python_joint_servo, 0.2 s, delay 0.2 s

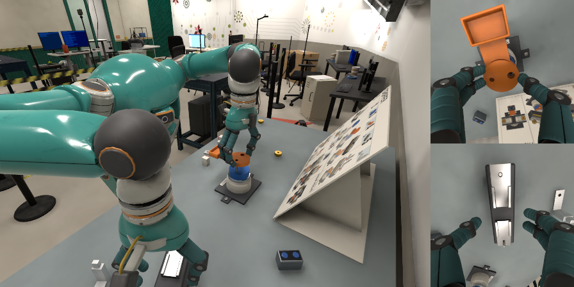R joints 96 97 -65 90 -78 93 -2, 495 -470 92, 0 0 -100, -95 -33 0, 67, tips 0 -43 145, 12 42 147, -12 42 147. L joints 131 18 -78 63 -76 93 136, 496 -133 112, 0 0 -100, 47 88 0, 49, tips 0 33 145, 12 -33 147, -12 -33 147. Torso joints 391. Base. Camera 651 -602 433, -38 78 -50, 90 43 -2
right.servo_j([1.682, 1.701, -1.134, 1.563, -1.360, 1.621, -0.034])
right.gripper.move(0.067)
right.move_thumb(0.000, -0.043, 0.145)
right.move_index(0.012, 0.042, 0.147)
right.move_middle(-0.012, 0.042, 0.147)
left.servo_j([2.280, 0.313, -1.362, 1.107, -1.324, 1.616, 2.376])
left.gripper.move(0.049)
left.move_thumb(0.000, 0.033, 0.145)
left.move_index(0.012, -0.033, 0.147)
left.move_middle(-0.012, -0.033, 0.147)
torso.move(0.391)
base.move(0.000, 0.000, 0.000)

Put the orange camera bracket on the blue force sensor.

right.gripper.move(0.068)
left.servo_j([2.265, 0.312, -1.370, 1.118, -1.333, 1.600, 2.381])
left.gripper.move(0.035)
left.move_thumb(0.000, 0.006, 0.136)
left.move_index(0.012, -0.011, 0.141)
left.move_middle(-0.012, -0.010, 0.141)
